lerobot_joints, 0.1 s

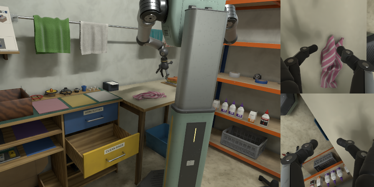R joints 62 47 -75 83 -73 -15 115, 572 -291 964, 10 11 -99, 99 6 11, 40, tips 0 -29 145, 23 100 131, 0 28 147, -23 102 129. L joints 61 -3 -70 49 -64 -33 138, 624 -96 945, 20 -20 -96, -95 -27 -15, 40, tips 0 29 145, 23 -102 129, 0 -28 147, -23 -103 129. Torso joints 916. Base. Camera -992 514 1286, 93 -22 -29, -22 -97 6
{"right_j1.pos": 62.3, "right_j2.pos": 47.4, "right_j3.pos": -74.9, "right_j4.pos": 82.8, "right_j5.pos": -73.2, "right_j6.pos": -15.2, "right_j7.pos": 115.2, "right_grip.pos": 31, "right_thumb_x.pos": 0.0, "right_thumb_y.pos": -29.4, "right_thumb_z.pos": 145.3, "right_index_x.pos": 23.0, "right_index_y.pos": 100.2, "right_index_z.pos": 131.3, "right_middle_x.pos": 0.0, "right_middle_y.pos": 27.9, "right_middle_z.pos": 146.8, "right_ring_x.pos": -23.0, "right_ring_y.pos": 102.4, "right_ring_z.pos": 129.1, "left_j1.pos": 60.9, "left_j2.pos": -2.6, "left_j3.pos": -70.5, "left_j4.pos": 49.0, "left_j5.pos": -64.1, "left_j6.pos": -33.4, "left_j7.pos": 138.0, "left_grip.pos": 31, "left_thumb_x.pos": 0.0, "left_thumb_y.pos": 29.5, "left_thumb_z.pos": 145.1, "left_index_x.pos": 23.0, "left_index_y.pos": -102.4, "left_index_z.pos": 129.2, "left_middle_x.pos": 0.0, "left_middle_y.pos": -27.8, "left_middle_z.pos": 146.7, "left_ring_x.pos": -23.0, "left_ring_y.pos": -102.5, "left_ring_z.pos": 129.0, "t1.pos": 916.0, "forward.pos": 0.0, "left.pos": 0.0, "turn_left.pos": 0.0}

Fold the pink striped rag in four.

{"right_j1.pos": 62.2, "right_j2.pos": 47.4, "right_j3.pos": -74.8, "right_j4.pos": 82.8, "right_j5.pos": -73.0, "right_j6.pos": -15.2, "right_j7.pos": 115.1, "right_grip.pos": 31, "right_thumb_x.pos": 0.0, "right_thumb_y.pos": -29.2, "right_thumb_z.pos": 145.3, "right_index_x.pos": 23.0, "right_index_y.pos": 103.3, "right_index_z.pos": 128.4, "right_middle_x.pos": 0.0, "right_middle_y.pos": 28.0, "right_middle_z.pos": 146.8, "right_ring_x.pos": -23.0, "right_ring_y.pos": 102.7, "right_ring_z.pos": 128.9, "left_j1.pos": 60.9, "left_j2.pos": -2.6, "left_j3.pos": -70.5, "left_j4.pos": 48.9, "left_j5.pos": -63.9, "left_j6.pos": -33.4, "left_j7.pos": 137.8, "left_grip.pos": 32, "left_thumb_x.pos": 0.0, "left_thumb_y.pos": 29.5, "left_thumb_z.pos": 145.0, "left_index_x.pos": 23.0, "left_index_y.pos": -102.7, "left_index_z.pos": 128.9, "left_middle_x.pos": 0.0, "left_middle_y.pos": -28.0, "left_middle_z.pos": 146.7, "left_ring_x.pos": -23.0, "left_ring_y.pos": -102.6, "left_ring_z.pos": 128.9, "t1.pos": 893.2, "forward.pos": 0.0, "left.pos": 0.0, "turn_left.pos": 0.0}
